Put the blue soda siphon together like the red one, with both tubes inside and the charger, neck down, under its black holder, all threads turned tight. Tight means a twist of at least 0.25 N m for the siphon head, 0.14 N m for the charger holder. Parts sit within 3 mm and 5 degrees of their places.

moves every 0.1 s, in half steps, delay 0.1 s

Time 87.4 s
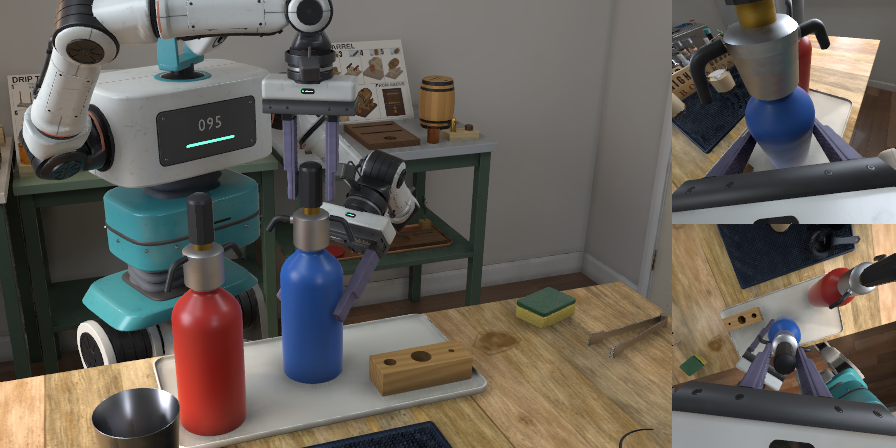C522 R489606526500600501400500503043e414545527 L488651524455561435418500557095e528649631

R500500500500380500500
R500500500500382500500
R500500500500382500500
R500500500500382500500e505518487
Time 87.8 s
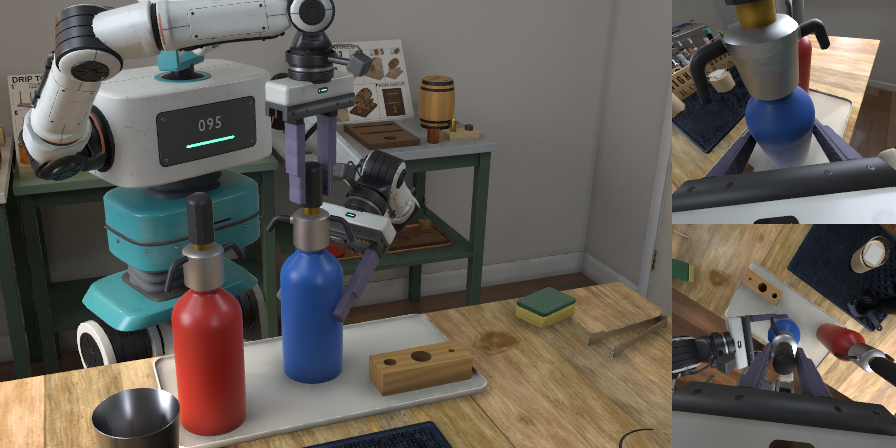C522 R489606526500600500436500424043e415549522 L488651524455561435418500557095e528649631

R500500500500382500500
R500500500500382500500
R500500500500382500500
R500502500500380500500
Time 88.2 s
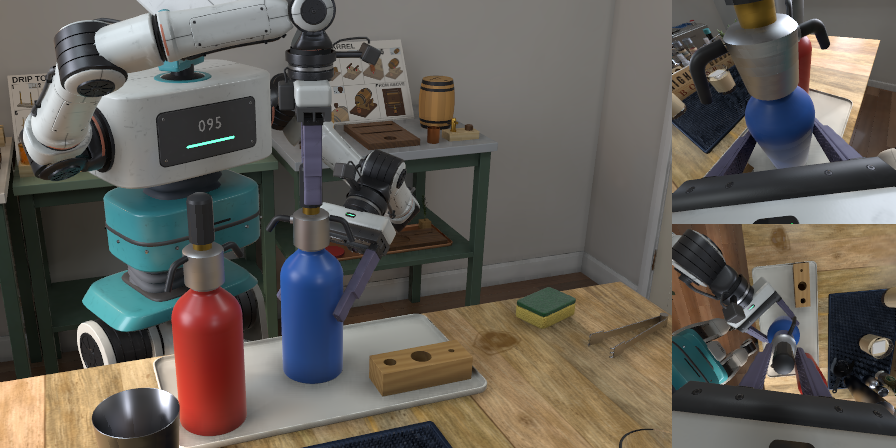C522 R489606526500600500519500402043e416554519 L488651524455561435418500557095e528649631

R500502500500380500500e505514491
R500500500500382500500
R500500500500382500500
R500500500498382501500
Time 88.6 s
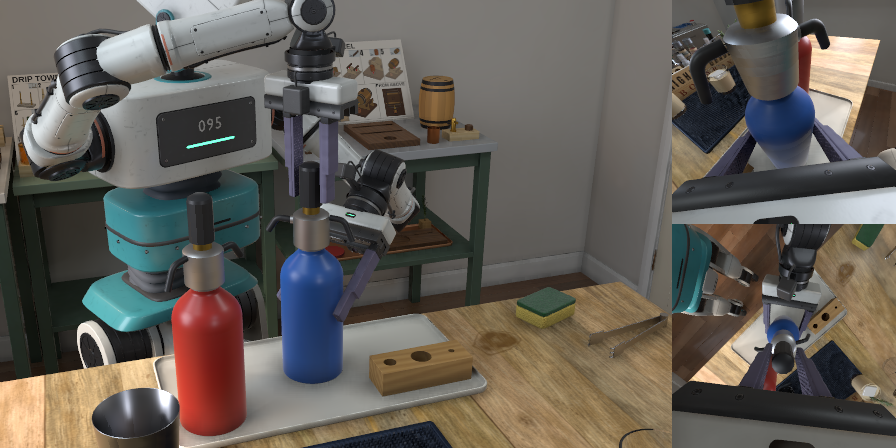C522 R489606526500600500589500454043e417558517 L488651524455561435418500557095e528650631

R500500500498382501500e503506496
R501500502500382500500e500498500
R500500500500382500500
R500500500500380500500e500500500
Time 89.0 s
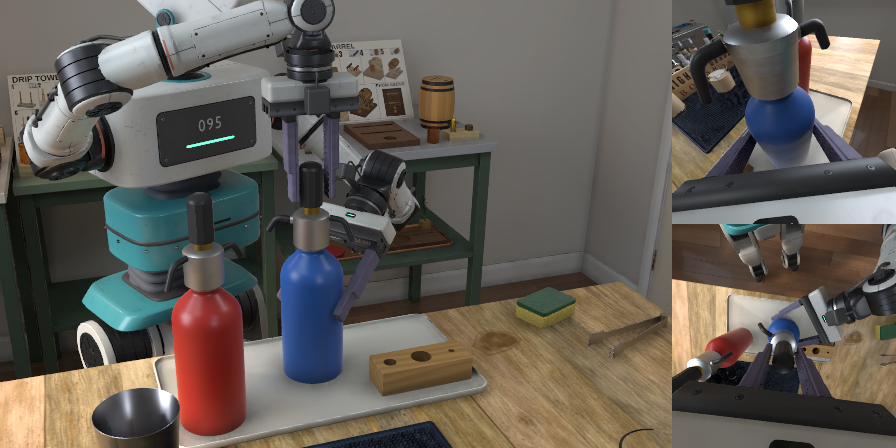C522 R489606526501600499591500541043e418560515 L488651524455561435418500557095e528649631

R500502500500380500500
R500500500498382501500e503506496
R500500500498390501485
R500498500500428500500
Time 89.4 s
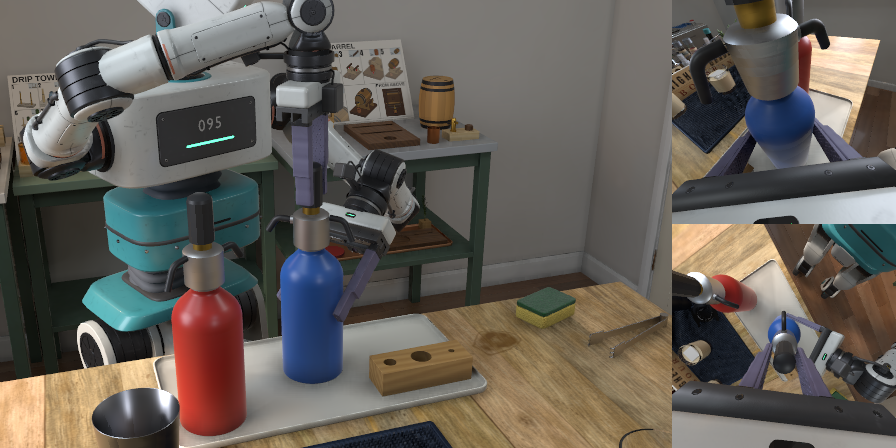C522 R489606526501600500526500597043e418561514 L488651524455561435418500557095e528649631

R500500500500468500500
R500500500
hold
hold
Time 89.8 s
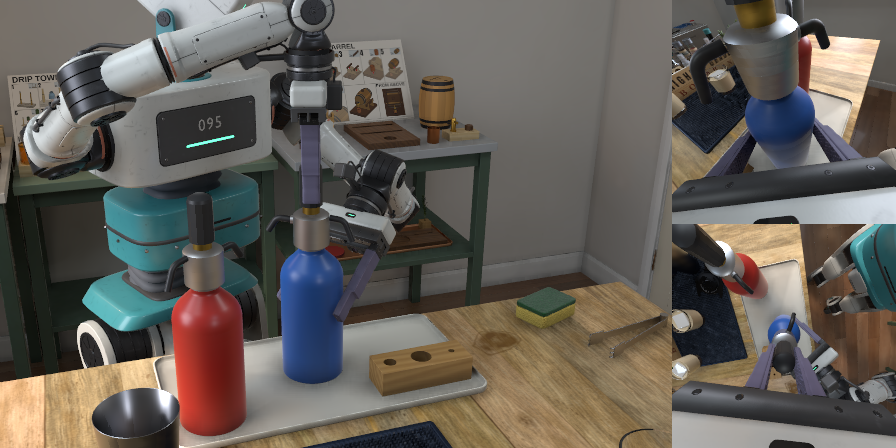C522 R489606526501600500502500600033e418563514 L488651524455561435418500557095e528649631

R499500498500500500493
hold
R500500500500500500504
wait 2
R499500498500550500500
R499500498500600500500
R500500500500618500500e494480510
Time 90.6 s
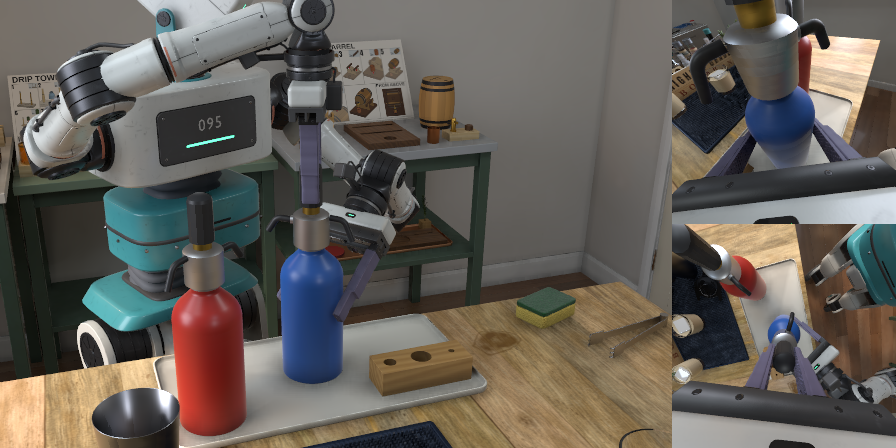C522 R489606526501600500516500599033e418562514 L488651524455561435418500557095e528649631

R500500500500618500500
R500500500500618500500
R500500500500618500500e495480513
R501500502500618500500
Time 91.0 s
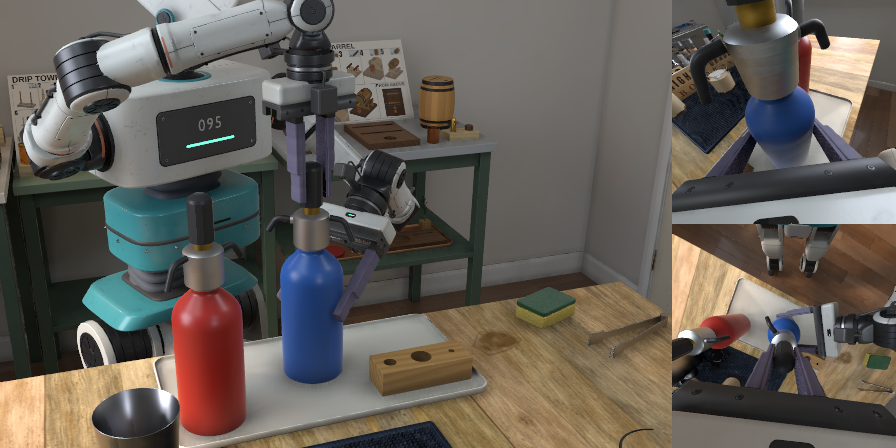C522 R489606526500600499587500549033e417558516 L488651524455561435418500557095e528649631

R501500502500620500500
R501500502500620500500e494478514
R501500502502618499500
R501500502499618498500
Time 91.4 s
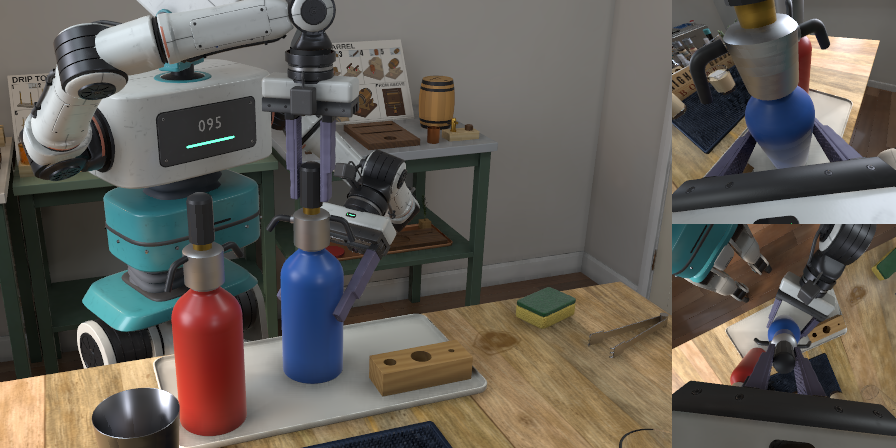C522 R489606526499600499593500462033e416554519 L488651524454561435418500557095e528649631

R503500501499618498500e495478518
R503500501501618497500
R502500499501618497500
R502500499499618498500e495478522
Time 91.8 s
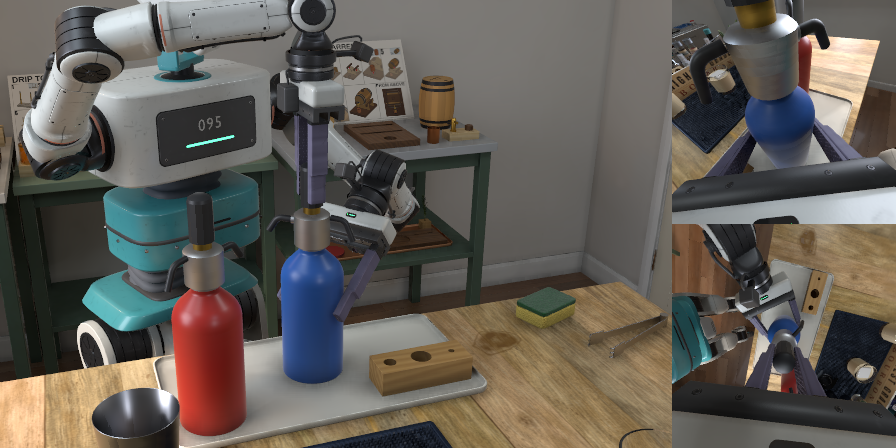C522 R489606526499600500529500404033e415549522 L488651524454561435418500557095e528649631

R503500501499620498500
R503500501499620498500
R504500498499618498500e497476526
R504500498499618498500
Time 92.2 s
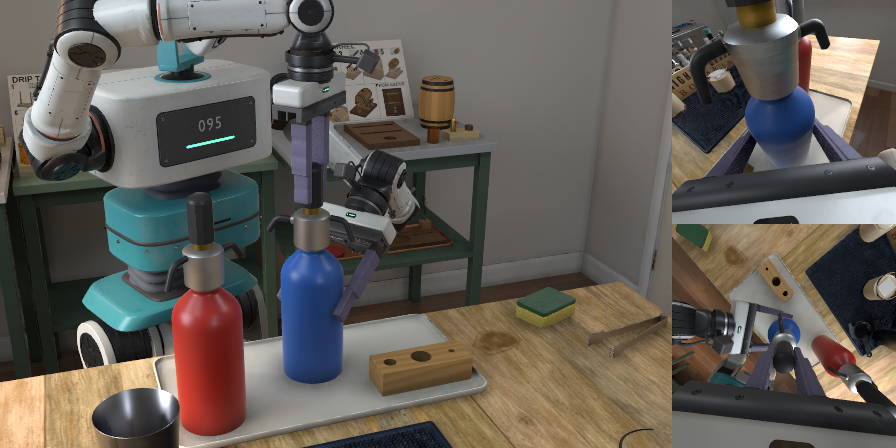C522 R489606526499600501443500418033e414545527 L488651524454561435418500557095e528649631

R502500499499620498500
R502500499499618498500e500486518
R502500499500618500500e499494507
R501500497500620500500e500496504
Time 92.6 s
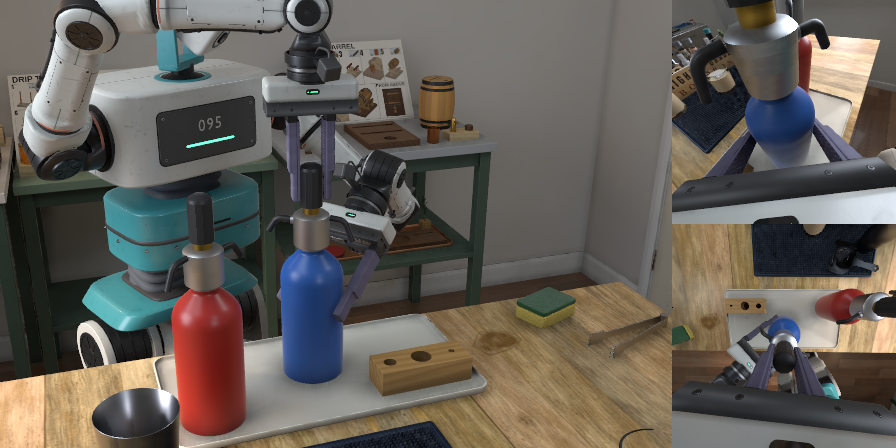C522 R489606526500600501400500493033e414541532 L488651524455561435418500557095e528649631

R501500497500620500500e499498503
R501500497498618501500
R502500499498610501510
R500500500500572500500
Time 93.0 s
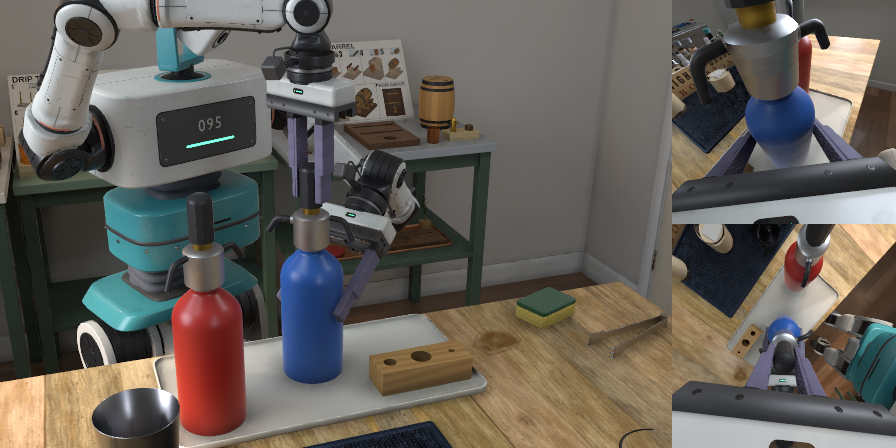C522 R489606526500600501433499574033e414540534 L488651524455561435418500557095e528649631

R499500498500524500500
R500500500498466501500e497514475
R500502500498420501500
R499502498500402500500
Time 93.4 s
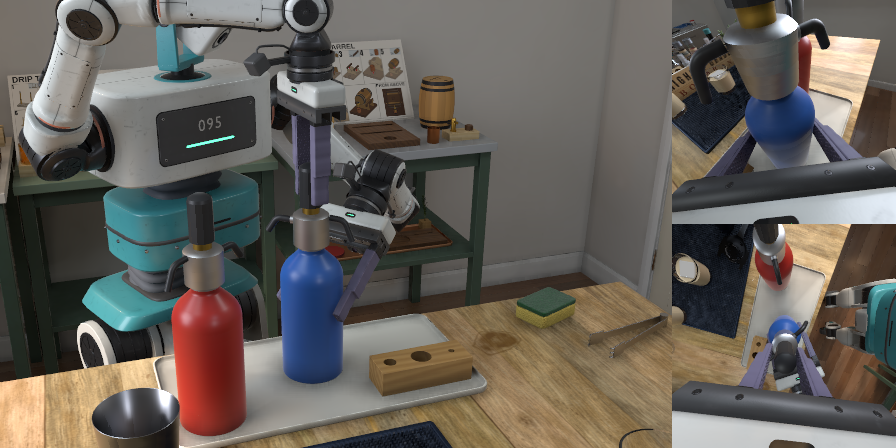C522 R489606526500600500449500586043e414540534 L488651524455561435418500557095e528649631

R498500501500398500500
R498500501500398500500
R500500500500398500500
R500500500500398500500
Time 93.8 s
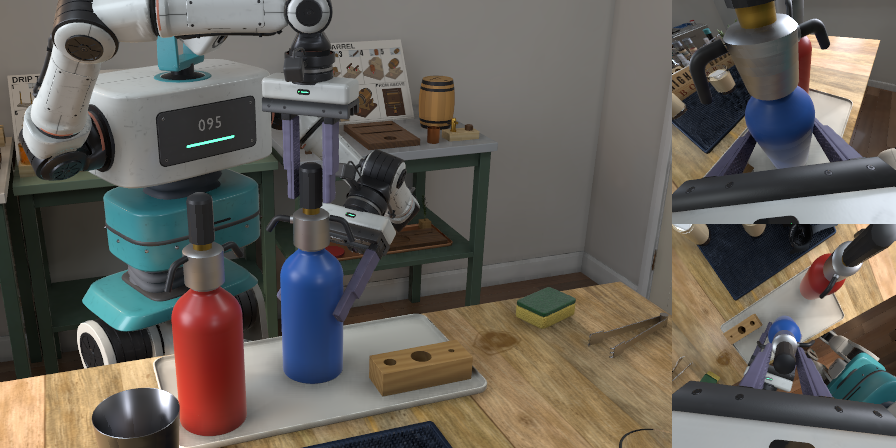C522 R489606526500600500404500528043e414544527 L488651524455561435418500557095e528649631

R500500500500400500500e503512488
R500500500500400500500
R500500500500398500500
R500500500500398500500e505516487
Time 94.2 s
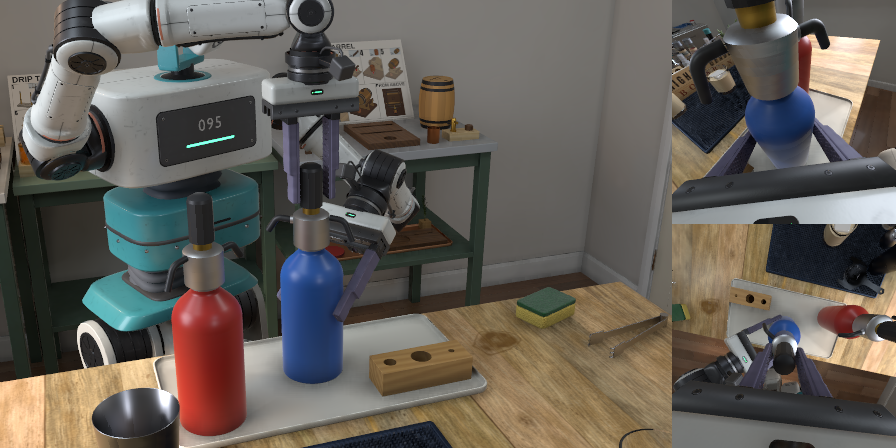C522 R489606526500600500412500453043e415548524 L488651524455561435418500557095e528649631

R500500500500398500500
R500500500500398500500
R499500498500404500484
R500500500500438500500
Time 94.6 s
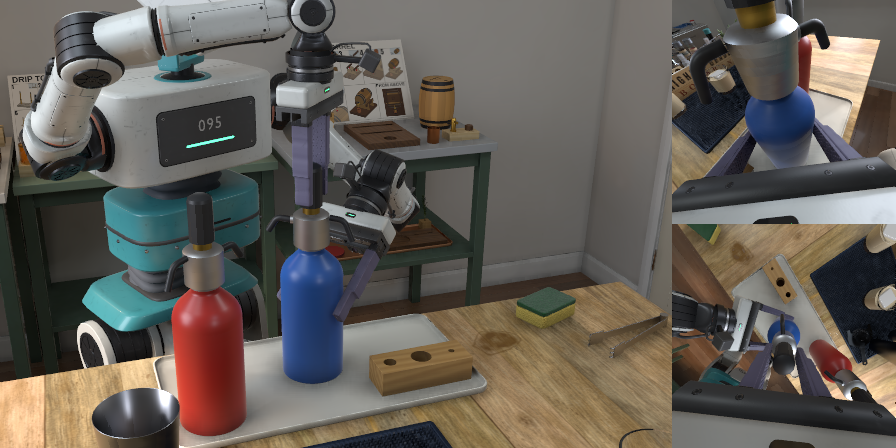C522 R489606526500600500470500405043e415552520 L488651524455561435418500557095e528649631

R498500501500474500500
R501500502500492500500
R500500500
hold
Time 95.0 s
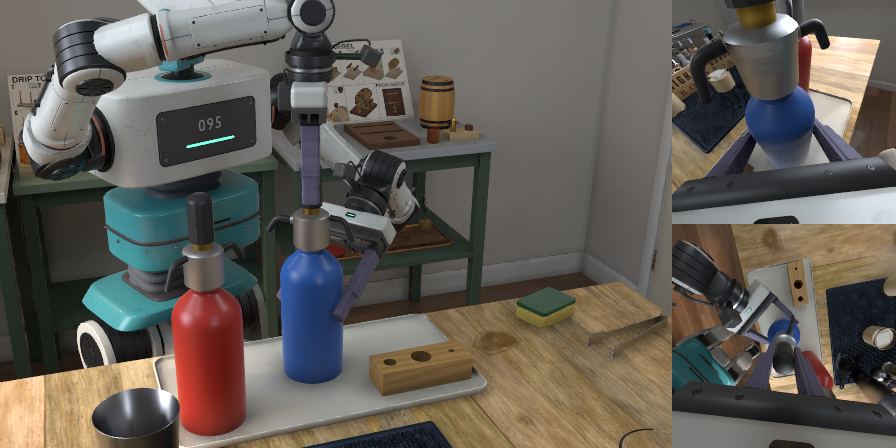C522 R489606526500600500499500400033e416554519 L488651524455561435418500557095e528649631

hold
hold
R500500500500500500490
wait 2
R500500500500542500500
R500500500500586500500e496480515
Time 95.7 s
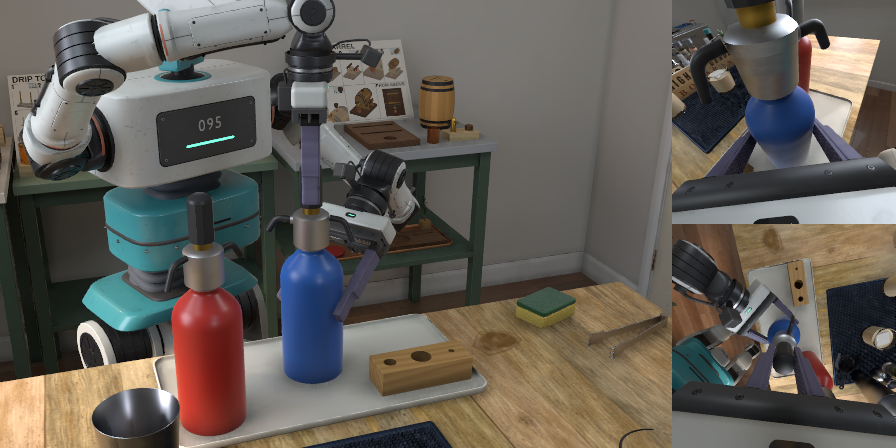C522 R489606526500600500495500400033e416554519 L488651524455561435418500557095e528649631

R500500500500600500500
R500500500500600500500
R500500500500600500500
R500500500500602500500
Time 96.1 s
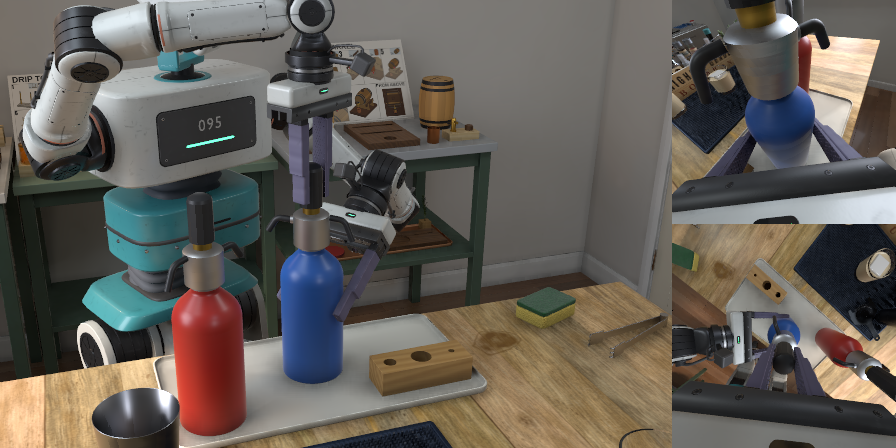C522 R489606526500600500428500430033e415550522 L488651524455561435418500557095e528649631

R501500502500602500500e497478521
R503500501500600500500
R502500499500592500500
R502500499500586500500
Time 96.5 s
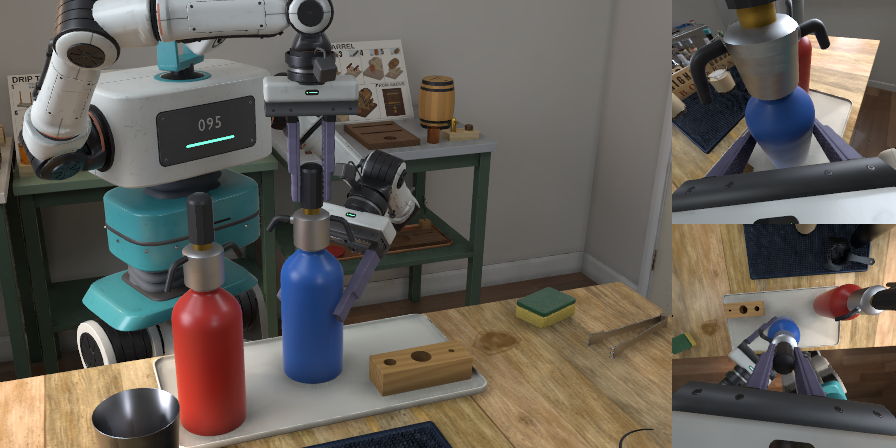C522 R489606526499600500400499498033e414546526 L488651524454561435418500557095e528649631

R500500500500584500500
R501500502499584498500
R502500499499584498500e497482526
R502500499500582500490
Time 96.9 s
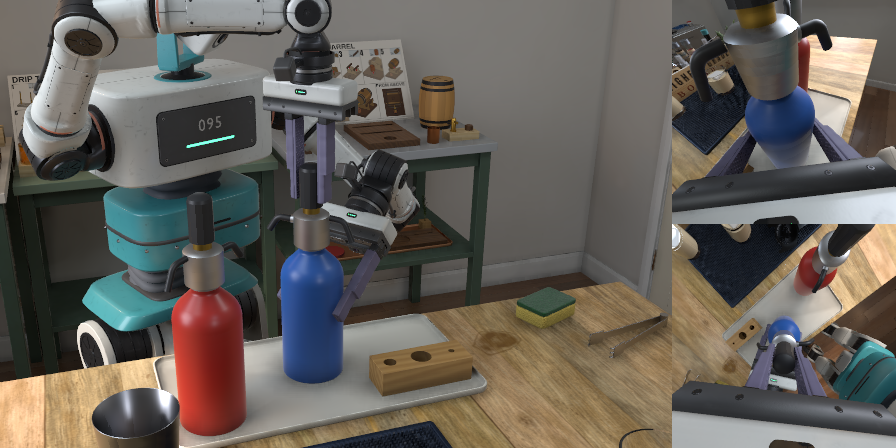C522 R489606526500600500417500556034e414542530 L488651524453561436419500559095e528649631

R502500499502554499490
R502500499499522498490
hold
hold
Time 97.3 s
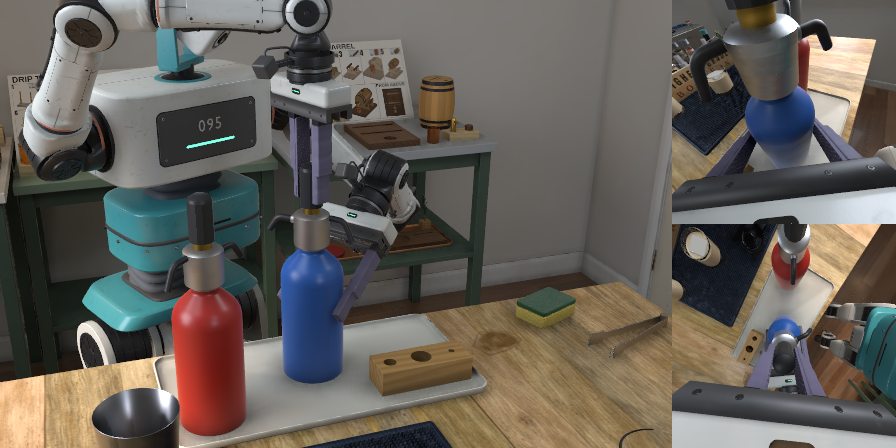C522 R489606526500600501437500578033e414540533 L488651524453561436419500559095e529649631

R501500497500504500500
hold
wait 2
R502500499500504500520 L499500498499496498529
hold
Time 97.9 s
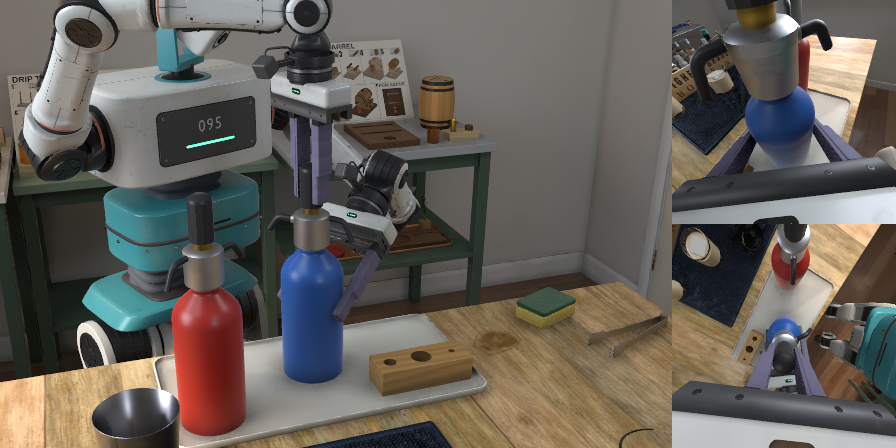C522 R489606526500600501437500578033e414541533 L488651524453561436419500559095e528649631

hold
hold
hold
hold
L503500501500498500500
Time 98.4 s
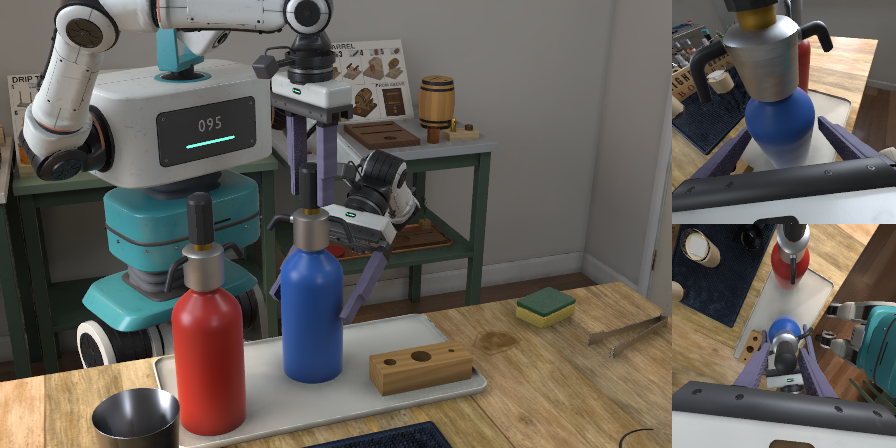C522 R489606526500600501438500579053e414541533 L487650524454561435418500558124e528649631

hold
hold
hold
hold
hold
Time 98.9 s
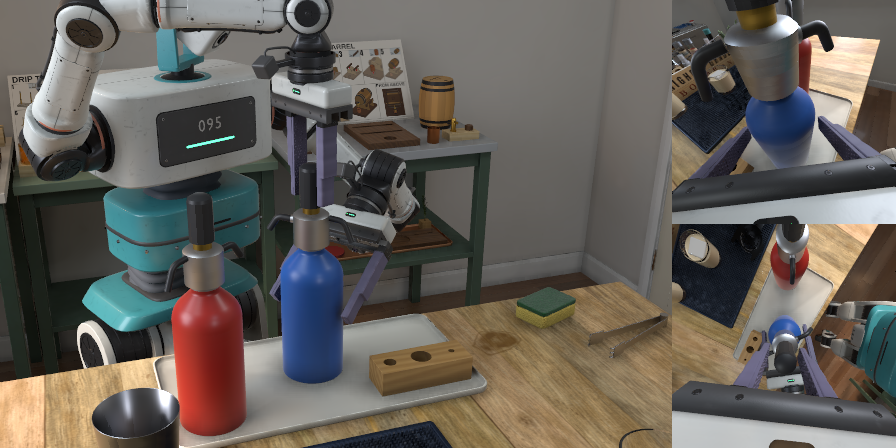C522 R489606526500600501439500579053e414541533 L488650524455561435418500557124e528649631

R498492501 L502498504
R498480501 L507490510
R500460500 L516478523
R502438499 L527466538
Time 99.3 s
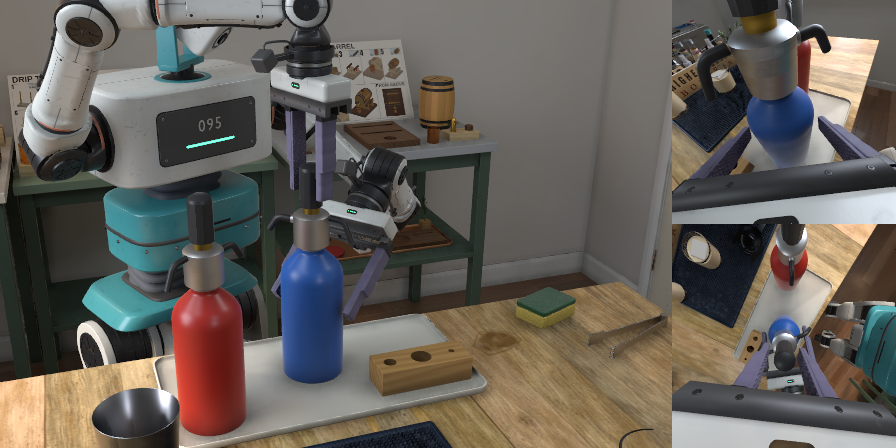C522 R489603526500600501439500579053e414540533 L489649526455561435418500557124e529649632

R500428491502500495500 L531462545502498499500
R497432479505500488500 L527464547504496498500
R494444461511500477500 L519474540506494495500
R498460441516500465500 L512486525508494494500
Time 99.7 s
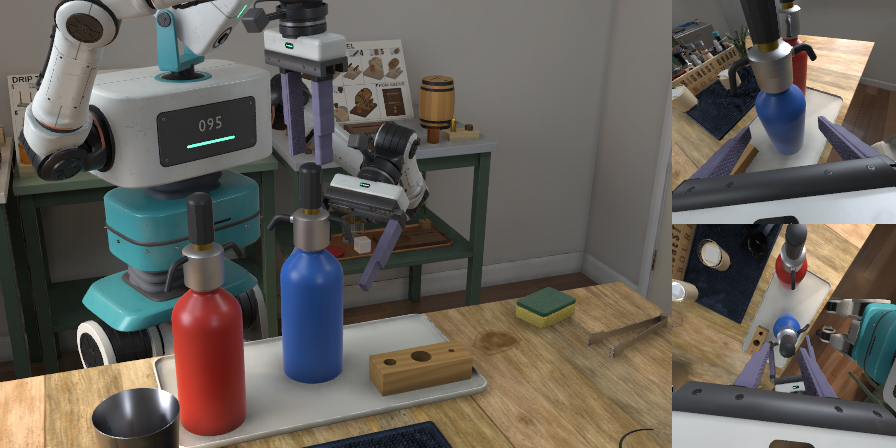C522 R489588523507600504439501579053e413539534 L495641536457562435417500555124e534645638

R502478423520500459500 L503496512507494496500
R509496409524500453500 L500502500505494497500
R516506410523500455500 L498504496504496498500
R519506421519500462500
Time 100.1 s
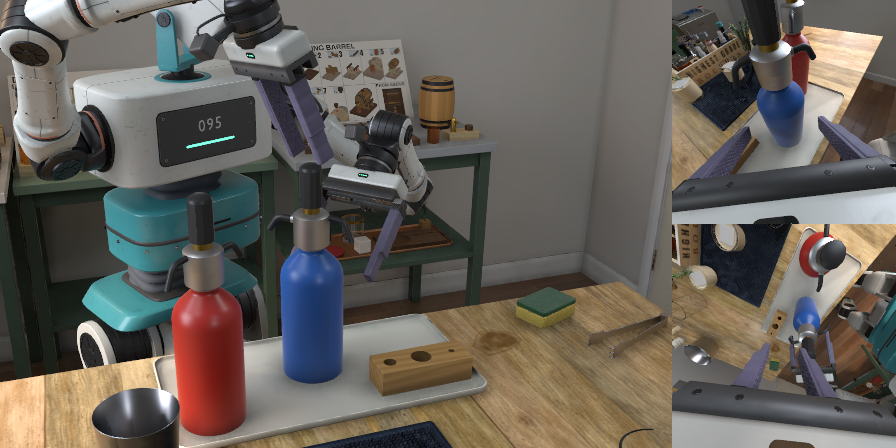C522 R490585506538591519440508580053e399544520 L496640538462567436414501551124e536642638

R518504442513500471500 L500500500
R514502464508502480500
R507502483
R502502495501500497500
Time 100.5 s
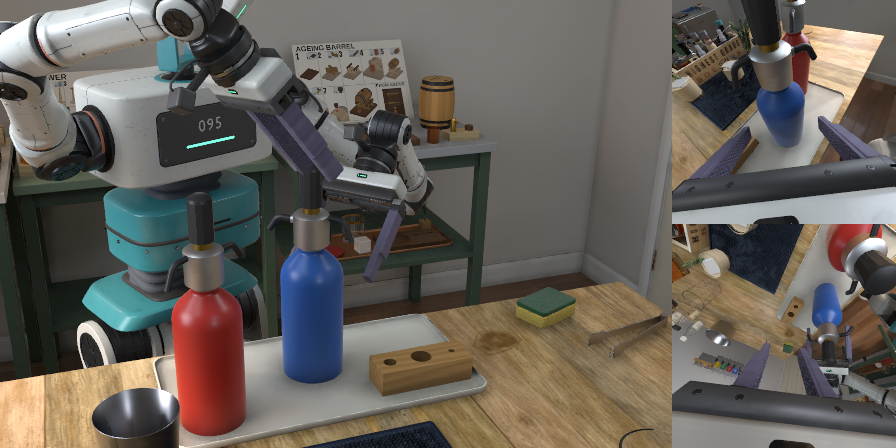C522 R493585495554580527442512581053e393553511 L496640538462567436414500551124e536642638

hold
hold
hold
L504494507
L510484515
